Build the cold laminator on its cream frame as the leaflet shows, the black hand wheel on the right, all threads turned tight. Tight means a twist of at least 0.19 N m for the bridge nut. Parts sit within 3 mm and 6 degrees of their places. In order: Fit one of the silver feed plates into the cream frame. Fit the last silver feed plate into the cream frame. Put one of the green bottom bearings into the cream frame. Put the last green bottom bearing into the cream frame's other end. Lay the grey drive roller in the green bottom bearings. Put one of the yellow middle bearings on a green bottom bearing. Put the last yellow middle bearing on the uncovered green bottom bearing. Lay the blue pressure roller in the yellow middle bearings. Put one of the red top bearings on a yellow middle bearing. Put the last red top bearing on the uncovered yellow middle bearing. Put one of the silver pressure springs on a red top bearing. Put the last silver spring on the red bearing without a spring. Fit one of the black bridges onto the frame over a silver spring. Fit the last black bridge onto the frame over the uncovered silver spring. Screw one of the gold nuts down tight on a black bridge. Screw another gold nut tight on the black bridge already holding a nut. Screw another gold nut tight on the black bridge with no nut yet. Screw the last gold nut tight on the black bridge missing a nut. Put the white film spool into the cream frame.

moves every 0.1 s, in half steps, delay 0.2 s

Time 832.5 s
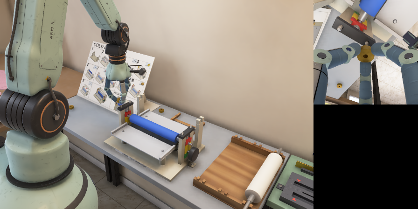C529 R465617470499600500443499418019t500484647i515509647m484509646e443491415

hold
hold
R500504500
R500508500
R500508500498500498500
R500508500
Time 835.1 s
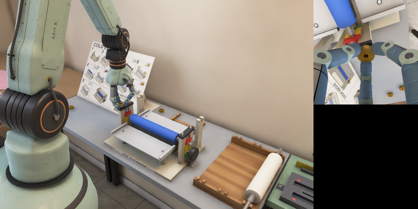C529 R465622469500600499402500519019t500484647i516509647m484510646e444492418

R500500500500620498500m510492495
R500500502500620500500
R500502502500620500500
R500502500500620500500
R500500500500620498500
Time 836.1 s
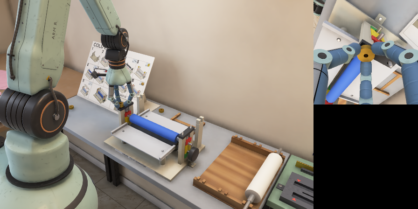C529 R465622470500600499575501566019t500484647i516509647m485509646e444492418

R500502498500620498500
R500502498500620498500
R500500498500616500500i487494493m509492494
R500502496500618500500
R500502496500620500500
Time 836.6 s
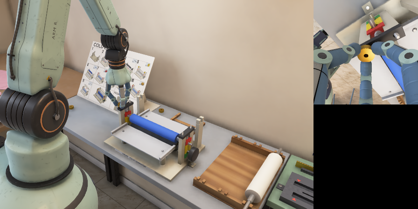C529 R465622470500600499592499461019t500484647i516509647m485509646e444492418

R498500496500618500500
R498500496500618500500
R498500496500610500500
R498500496498570500500
R498500498498524500500
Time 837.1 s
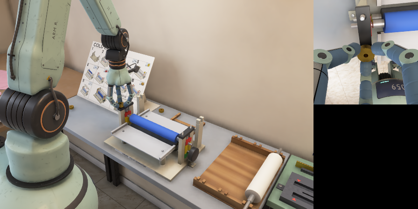C529 R465622470500600500506500400019t500483647i516509647m485509646e444492418

Ri487495494m508493495
R498500498500500500500
hold
Rt500508497i490496496m507494497
R496500496498492500500t500503499i497498499m502498499
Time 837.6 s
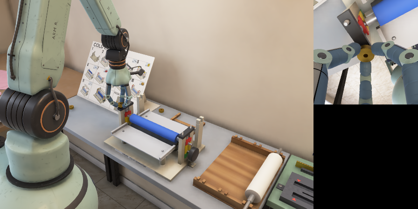C529 R465622470500600499485499401019t500483647i515509647m484509646e444492418

R496500496498480500500t500499500i501500500m499501500
R498502498500442500500t500497500i503502500m497502500
R498502498500402502500t500496500i504503500m496503500
R498500498498382502500t500493499i505503499m495503500
R500500500500380500500i503502499m498502500
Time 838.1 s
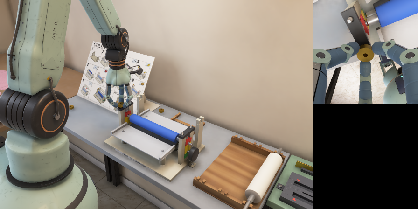C529 R464622469500600499526499404026t500479648i518511647m482510646e444492418

R500500500500382500500t500498499
R500500500500384500500
R500500500500382500500
R500500500500380502500
R500500500498382502500
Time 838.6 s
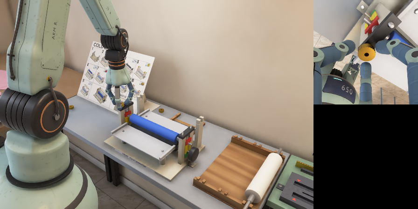C529 R464622469500600499596499471033t500475647i521512646m479512646e444492418

R500500500500382500500
R500500500500384500500
R500500500500382500500
R500500500500380500500
R500500500498382500500
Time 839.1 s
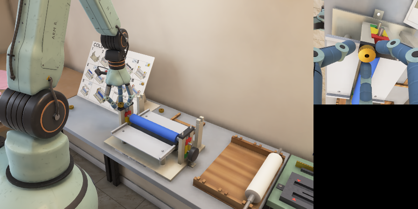C529 R464622469500600499568501573033t500475647i521512646m479512646e444492418

R500500500498382500500
R500500500500382502500
R500500500500384502500
R500500500500382500500
R500500500500382500500
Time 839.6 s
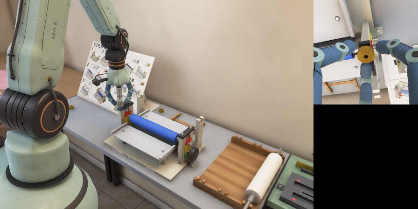C529 R464622469500600499464501593033t500475647i521512646m479512646e444492418

R500500500500382500500
R500500500500382500500
R500500500500382500500
R500500500500382500500
R500500500500382500500
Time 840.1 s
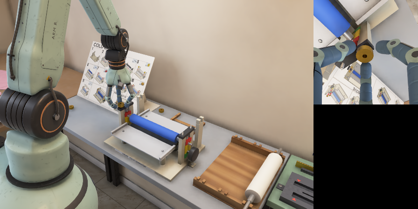C529 R464622469500600499400500508033t500475647i521512646m479512646e444492418

R500500500500380500500
R500500500500390500500
R500500500500432500500
R500500500500476500500
R500500500500496500500
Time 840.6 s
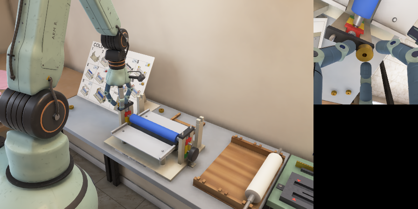C529 R464622469500600499443499418033t500475647i521512646m479512646e444492418

hold
Rt500505500i497498501m503498501
R500500500500504500500
R500500500500506500500t500505500i496498500m504497500
R500500500500506500500t500501500i495497500m505497500
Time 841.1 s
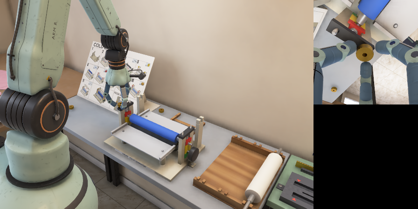C529 R464622469500600499445499416027t500479647i519511647m482511647e444492418

R500500500500506500500i495497500m505497500
R500500500500508500500i495497500m505497500
R500500500500516500500t500504499i497498498m504498498
R500500500500554500500t500510496i490494494m510494494
R500502500500594500500t500515493i483491489m517490489
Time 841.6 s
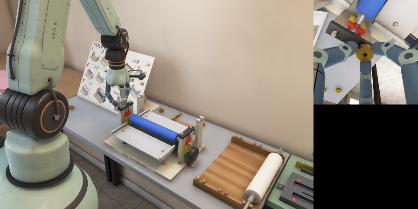C529 R464622469500600499439499421021t500479647i516508647m485509648e444492418

R500500500500614500500t500516492i480490488m519488488
R500500498500616500500i481491489
R500500498500618500500m518488488
R500498498500618500500i481492489
R500498498500618500500m518487488
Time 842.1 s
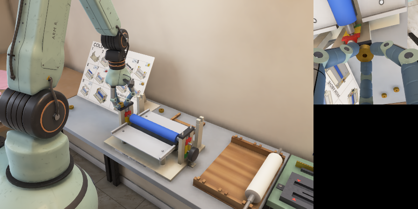C529 R464622470500600499402500521018t500482646i515507646m486509646e444492418

R500500498498618500500
R500500498498616500500
R500498498500618500500
R500498496500618498500
R500500496500618500500
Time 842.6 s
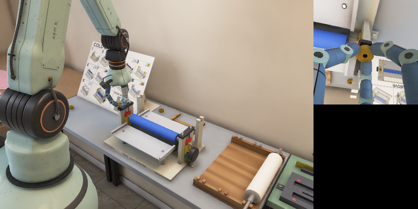C529 R465622470500600499465501594018t500482646i514508646m486509647e444492418

R500500496500620500500t500513494i481492489m518486488
R500498496500618500500
R498498498500618500500
R498500498500616500500
R498500496500616500500
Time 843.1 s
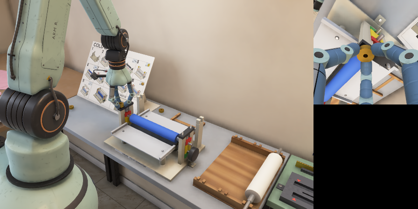C529 R465622470500600499569500572018t500482646i514508646m486509647e444492418

R498498496500618500500
R498498498500618500500
R498500498500616500500
R498498498500620500500
R498498498500620500500i480492489m518485487
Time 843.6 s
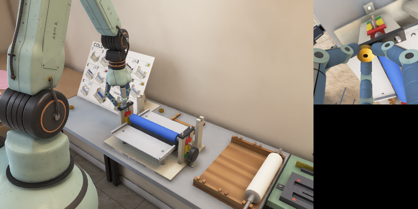C529 R465622470500600499592500461018t500482646i515509646m486509646e444492418

R498500498500618500500
R498500498500616500500
R498498498500618498500
R498498498500610498500
R498498500500568500500m519488488
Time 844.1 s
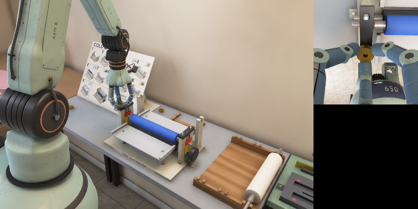C529 R465622469500600499515499401018t500482646i514509646m486508646e444492418

hold
R498498498500504500500
hold
hold
R500498500500492500500t500511495i485493492m515491491
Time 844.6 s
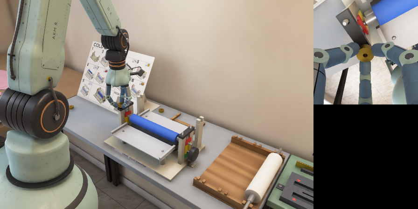C529 R465622469500600499485499401018t500481646i514509646m486507646e444492418

R500498500500480500500t500504499i495498498m505497498
R498498500500442500500t500499500i501500500m499501500
R498500500500404500500t500497500i503501500m498502500
R500500500500384500500t500495500i505501500m497503500
R500500500498382500500t500496500
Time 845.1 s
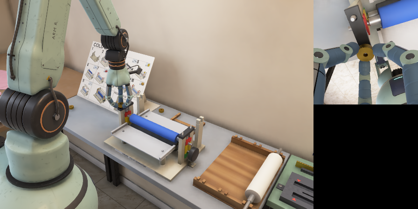C529 R464622469500600499537499407023t500479646i516512647m483508647e444492418

R500500500498382500500t500498500
R500500500500382502500i502501500m497502500
R500500500500382502500
R500500500500380500500m498502500
R500500500500380500500i501500500
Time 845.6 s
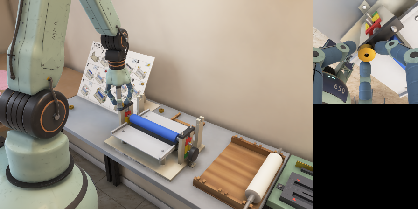C529 R464622469500600499598500481030t500476647i520512647m480511647e444492418

R500500500500382500500
R500500500498382500500
R500500500498380500500
R500500500500380502500t500499500
R500500500500384502500
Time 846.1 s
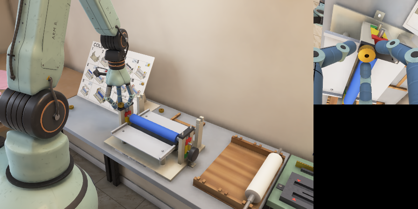C529 R464622469501600499559501581032t500476647i521512647m479512647e444492418

R500500500500382500500
R500500500498382500500
R500500500498380500500
R500500500500382500500
R500500500500380500500
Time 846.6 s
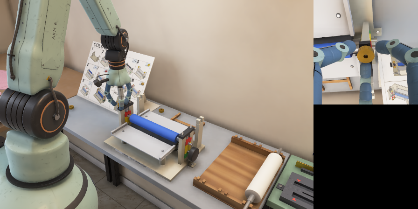C529 R464622469500600499454501589032t500475647i521512647m479512647e444492418

R500500500500382500500
R500500500500382500500
R500500500500382500500
R500500500498382500500
R500500500498380500500
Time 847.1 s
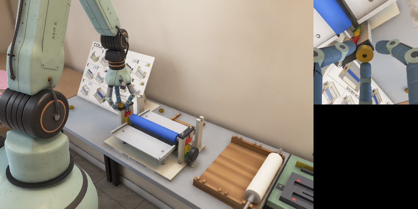C529 R464622469500600499401500486032t500475647i521512647m479512647e444492418

R500500500500382502500
R500500500500390502500
R500500500500432500500
R500500500500478500500
R500500500500496500500
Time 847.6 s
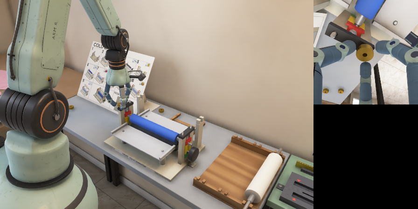C529 R464622469500600499447499416032t500475647i521512647m479512647e444492418

hold
Rt500505500i496497500m505498500
R500500500500504500500
R500500500500506500500t500505500i496497500m505497500
R500500500500506500500t500505500i495497500m505497500
R500500500500508500500t500501500m505497500
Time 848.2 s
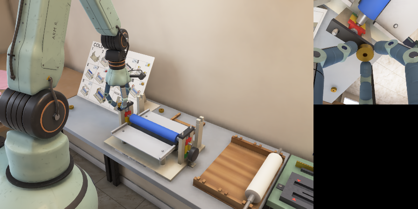C529 R464622469500600499446499416024t500480647i518510647m483510647e444492418

R500500498500508500500t500501499i499500499m501499499
R500500498500514500500t500507497i492496496m508495496
R500500500500552500500t500513494i486492492m514491491
R500500500500596500500t500517492i482490489m519489488
R502500500500614498500
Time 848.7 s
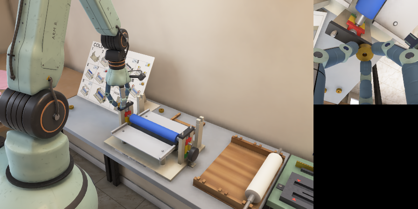C529 R464622469500600499435499424019t500481647i515508646m485509647e444492418

R502500498500618498500
R500498498500616500500i484489490m517488489
R500498498500618500500
R500500498500620500500
R500500496500620500500
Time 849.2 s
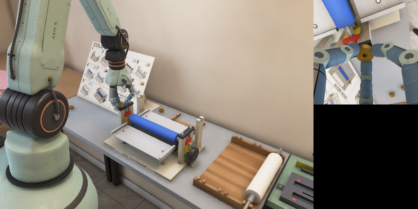C529 R464622470500600499402500520018t500482646i513509646m486509646e444492418

R500498496500616500500
R500498496500618500500i485488491m518487489
R500500496500618500500
R500500496500618500500
R500498496500620500500
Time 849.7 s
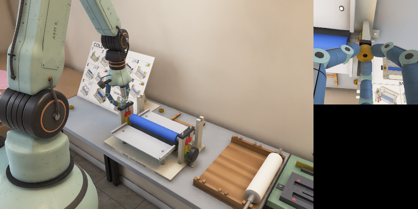C529 R465622470500600499475501597018t500482646i513509646m486509646e444492418

R498498496500618500500
R498500496500618500500i484487489m517486488
R498500496500618500500
R498498498500618500500
R498498498500616500500
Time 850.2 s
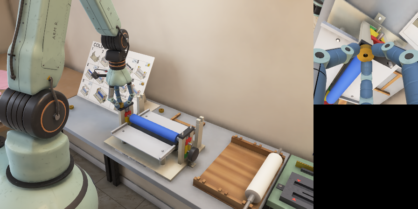C529 R465622470500600499576500564018t500483646i514509646m486509646e444492418

R498500498500618500500
R498500498500618500500
R498498498500618500500
R498498500500618500500
R498500500500618500500
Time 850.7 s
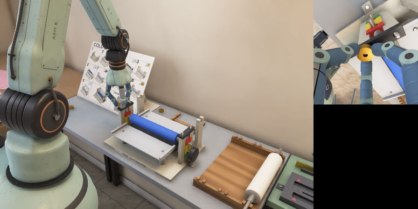C529 R465622469500600499592500460018t500482646i514509646m486509646e444492418

R498498500500616500500
R498498500500616498500
R498500500500610498500
R500498500500570500500i484487490m516486489
R500498500
